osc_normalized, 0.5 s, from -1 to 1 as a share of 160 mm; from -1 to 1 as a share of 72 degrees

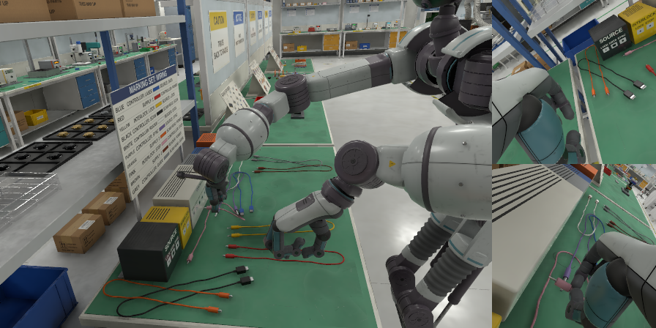R 768 74 47, 3 0 -100, -2 -100 0, 0, tips 24 47 133, 28 66 135, 9 55 82. L 491 494 188, 1 1 -100, -99 -17 -1, 10, tips 24 -37 133, 26 -80 136, 9 -54 93. Base. Camera 488 1093 675, 15 -90 -40, -99 -14 -5

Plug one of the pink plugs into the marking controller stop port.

[0.048, -0.006, -0.011, -0.001, -0.006, 0.015, 1.00, -0.005, -0.006, 0.003, -0.005, 0.006, 0.003, 0.000, -0.003, 0.010, 0.000, 0.000, 0.000, 0.000, 0.000, 0.000, 0.83, 0.000, 0.000, 0.000, 0.000, 0.000, 0.000, 0.000, 0.000, 0.000, 0.000, 0.000, 0.000]
